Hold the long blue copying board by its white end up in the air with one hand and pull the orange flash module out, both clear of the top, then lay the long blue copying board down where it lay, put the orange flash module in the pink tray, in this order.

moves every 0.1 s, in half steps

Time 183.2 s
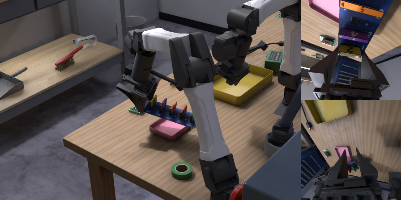C530 R559695610480595524572531438029 L487708601476596516458505409069

R511488438513462500500 L557472504508462506500
R507490446513462500500 L560474505510460507500
R497492461514462498500 L560478505510460507500
R491494478515462495500 L559478508510462507500
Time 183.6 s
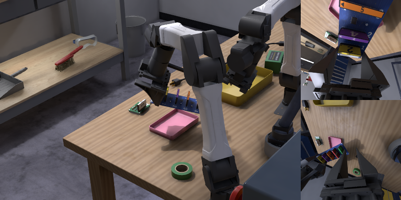C530 R560693599473593526587535465029 L499705603466593513486509401069

R483496491517464493500 L559480508510462505500
R480498497519464492500 L560478507510460505500
R477500500519464494500 L560478507510460505500
R477500500519464494500 L559478508510462507500
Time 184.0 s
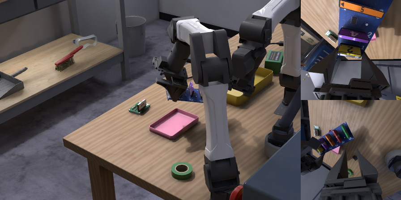C530 R556692598470591529594534491029 L510703604459591507512513402069

R478500502521464492500 L551480510510466507500
R478502504521464492500 L543482510510472505500
R478502504519464492500 L528486509509480502500
R477502507519466494500 L516490506
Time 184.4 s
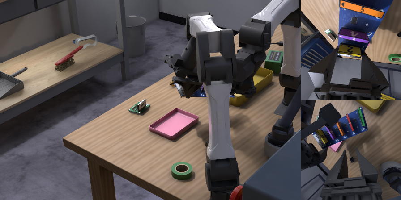C530 R552692599467588533594529517029 L517701605456590504527518405069

R474500512517470495500 L508494506504496501500
R474496518513476496500
R476494526506486498500
R481492527502494499500
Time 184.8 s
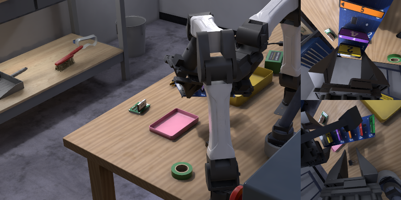C530 R547692603465587535592524532029 L518701605455589504528518406069

R489492518
hold
hold
R497502511503500503500
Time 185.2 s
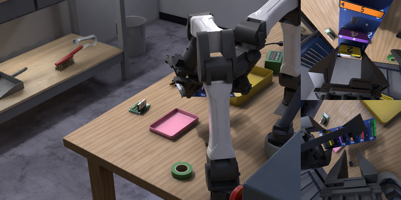C530 R546692604465587535591524533029 L518701605455589504528518406069

R496508522506500505500
R493516533509500503500
R490522536509498502500
R485526536
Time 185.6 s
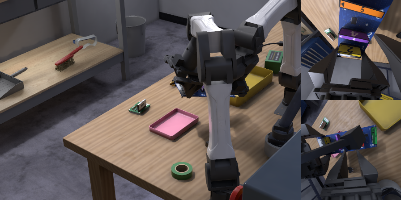C530 R545696610464584540591523535029 L518701605455589504528518406069

R484526532502500501500
R486520525
R491514517
R495508510
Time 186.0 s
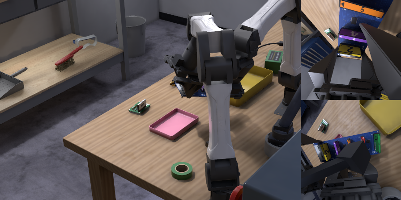C530 R543700614464584540591523534029 L518701605455589504528518406069

hold
R499498504
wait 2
R500498500499500502500
R501500498499500502471
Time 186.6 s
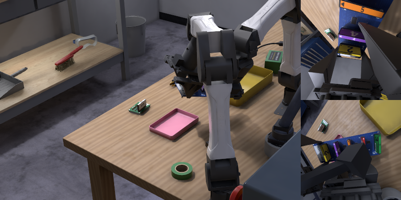C530 R543700614463584540591523535029 L518701605455589504528518406069

R500500500499500502500
hold
hold
R500498500501500502500
R501494498512504505500
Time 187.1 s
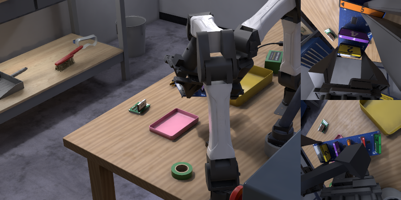C530 R543700614463584540591524535005 L518701605455589504528518406069

R503490497519506509500
R501484498510502507500
R500480500494496502500
R500478500482494497500
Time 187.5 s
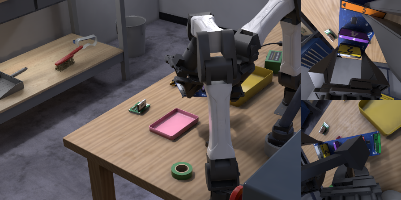C530 R543700614463582544591523534005 L518701605456590504528518406069

R501474498480492495500 L498494507502498501500
R501474498492496502500
R500476494509500508500
R501480496520504511500
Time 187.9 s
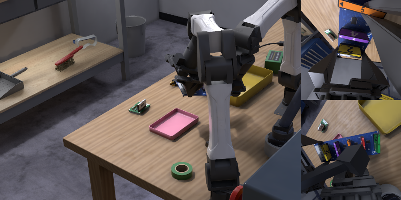C530 R544698613464585538591523534005 L519700604456590504528518406069

R500478494520504513500
R499478496506500507500
R500480500489496499500
R504480499486496496500
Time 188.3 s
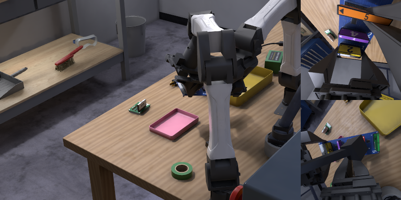C530 R545694613462582543591524535005 L519700604456590504528518406069

R506478500
hold
R501490502
hold
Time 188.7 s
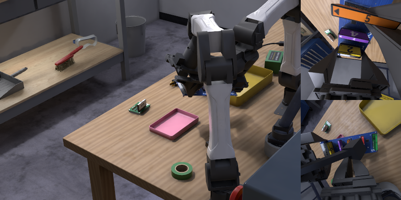C530 R545692613463583541591524535005 L519700604456590504528518406069

hold
R506490492498498501500 L481504508502504501500
R514486485497496497500 L462506505500510500500
R519484478496492495500 L436508502498520499500
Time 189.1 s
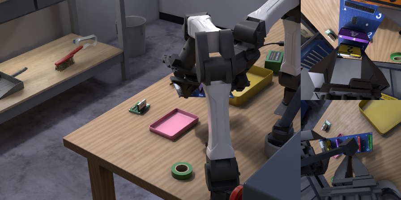C530 R547691611463584540590522536005 L514701604457590504523516404069

R517486474496490493500 L417508501497528497500
R508490479496490493500 L401508498497536497500
R497492488498490492500 L398506494496538495500
R488496495498492492500 L401508496496540495500
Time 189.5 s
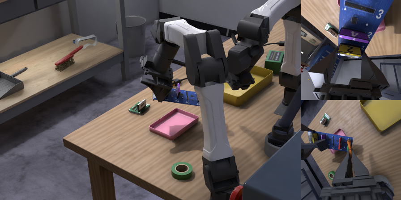C530 R548689608465587536589519542005 L496703603462592510500511401069

R483500499498492494500 L410510497494540495500
R480502504498494494500 L427510499494540495500
R480504504498494494500 L442508500496540495500
R480502504498494494500 L452508500496540495500
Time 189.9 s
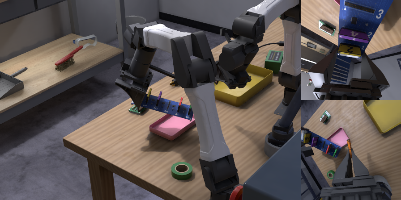C530 R544690608467588533588516546005 L482707601469594514473505404069

R480502504498492494500 L458510500496542495500
R478502502498492494500 L462510499496542495500
R478502502498494494500 L464512498496540495500
R477506500496494495500 L464510498494540495500
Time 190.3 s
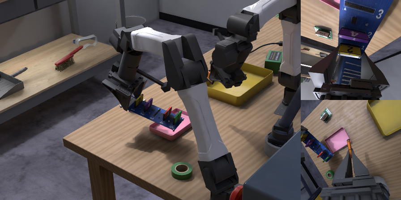C530 R541690609469590531586512550005 L475709600476596517448502415069

R477510500496492495500 L463512496494540493500
R473520500496492493500 L465512494494540493500
R469530501498492492500 L464512492492540494500
R466538499498490492500 L466512491492540494500
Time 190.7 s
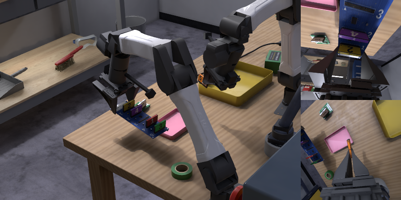C530 R536694609471592528584510554005 L468712599485597516427500432069

R466542499498490492500 L467514493494540493500
R465548500497490490500 L471520492494536493500
R465550500497490490500 L474530495494530495500
R467550501497490490500 L481544499494524495500
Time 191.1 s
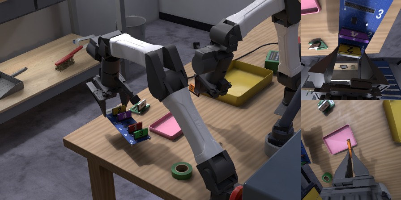C530 R529703609475594524580506560005 L463718597493599514413501451069

R467548501497490490500 L488556501494518493500
R467548501497488490500 L490562503494512495500
R467546501499488490500 L493560504497508497500
R469544501497490490500 L498552501497504497500
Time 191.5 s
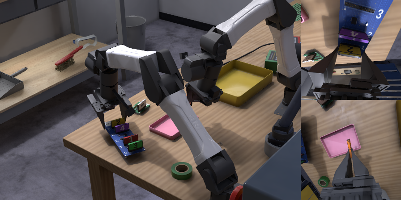C530 R523711609479595522575502566005 L461728598496599512409502458069

R471540500498492492500 L502546493494502495500
R475530499498494494500 L502532491
R479520498499494496500 L499512498499500498510
R504494501501502502500 L499502498
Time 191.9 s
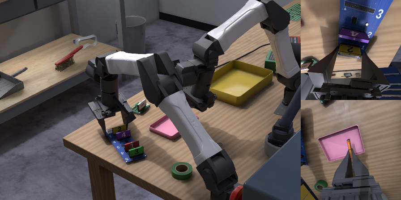C530 R519717609482596520573499569005 L462733597498600510409502458075

L498502499500500500500
hold
R501498502 L498502501
L498502501500500500494
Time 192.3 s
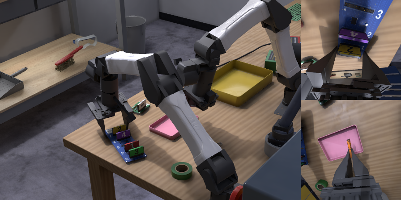C530 R521715609481596521574500567005 L462732597498600510409502458075

L498496499
R501502502 L499486496
R500512500500500500500 L503470495502500501505
R498528499 L502446491503500503500
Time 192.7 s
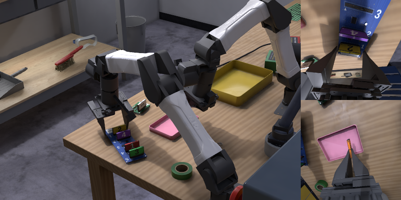C530 R520717609481596521574500567005 L462730597497599510409502458075

R494544495498498499500 L505424490506500505500
R494554495 L503412491508500506500
R497552497 L506416492506500507500
R498540501 L504432493506500505500
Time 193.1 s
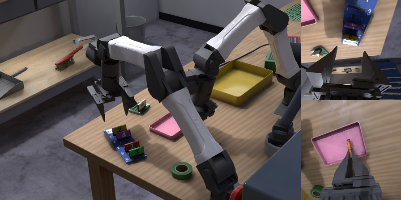C530 R519725608481596520573500568005 L463715595494599514409500458075

R499528502 L502452491
R501520502 L503472497
R501516502499500498529 L500482500
L498486501503500503500
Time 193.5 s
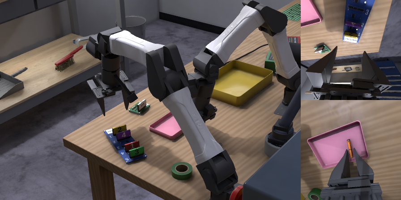C530 R519728609481596519573501568018 L463711595494599514409501458075

hold
hold
R500498500
R500480500
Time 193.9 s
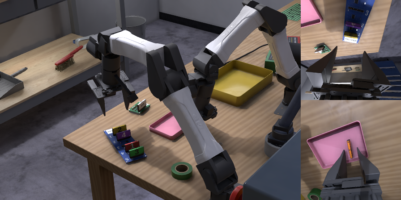C530 R519728609482596520573500568034 L464711594494599514409500458075

R501452502
R498416501
R496396499
R497406497
